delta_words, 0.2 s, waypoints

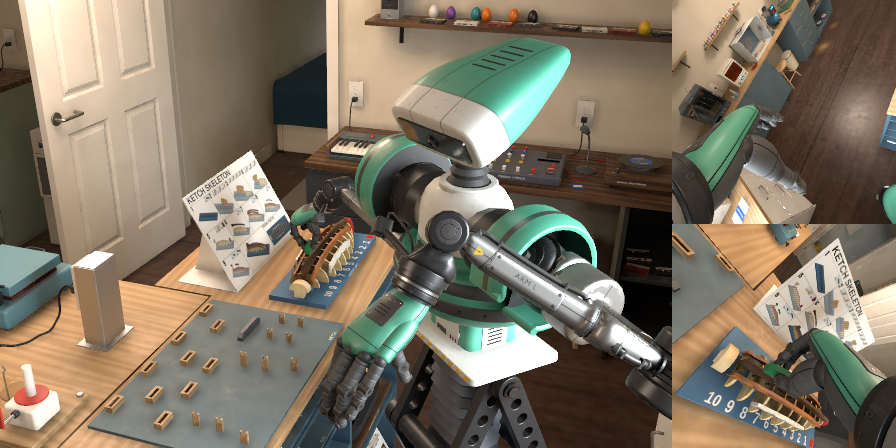R -83 924 1893, 10 96 25, -94 1 34, 9, tips 14 33 125, 24 55 126, 6 58 125, -10 43 55, -22 42 50. L 36 588 788, 1 100 0, 82 -1 57, 96, tips 15 12 123, 21 -106 124, 4 -106 125, -12 -107 122, -28 -104 102. Base. Camera 1074, 0 42 91, 100 1 0

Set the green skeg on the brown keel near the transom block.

R left 2 down 4 near 1 cw 3 tipleft 1 close 9t504512497i498491496m500497499r500500500l500500500 L right 0 B500500500
